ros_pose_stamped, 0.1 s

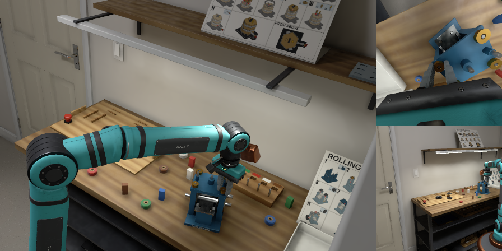R 608 -283 163, 0 0 -100, -2 100 0, 24. Base. Camera -253 -735 1014, 68 51 -53, 64 -77 9
pose: {position: {x: 0.6081, y: -0.2830, z: 0.1631}, orientation: {x: -0.008, y: 1.000, z: 0.000, w: 0.001}}
gripper: {position: 0.0241}
base: {forward: 0.0000, left: 0.0000, turn_left: 0.000}

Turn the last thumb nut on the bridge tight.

pose: {position: {x: 0.6077, y: -0.2827, z: 0.1627}, orientation: {x: 0.302, y: 0.953, z: 0.000, w: 0.000}}
gripper: {position: 0.0160}
base: {forward: -0.0001, left: -0.0001, turn_left: 0.000}
